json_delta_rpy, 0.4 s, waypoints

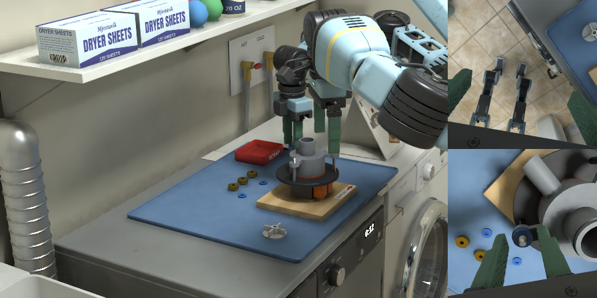R 420 -442 144, 0 0 -100, -36 93 0, 34. L 431 -20 306, 0 0 -100, 0 -100 0, 110. Base. Camera 735 1301 794, -8 -93 -35, -99 10 -5

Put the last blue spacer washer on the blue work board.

{"right": {"position": {"x": 0.0, "y": 0.0, "z": -0.8}, "grip": 0.00}, "left": {"position": {"x": 0.2, "y": 0.0, "z": -0.1}}, "base": {"forward": 0.0, "left": 0.1, "turn_left": 0.0}}
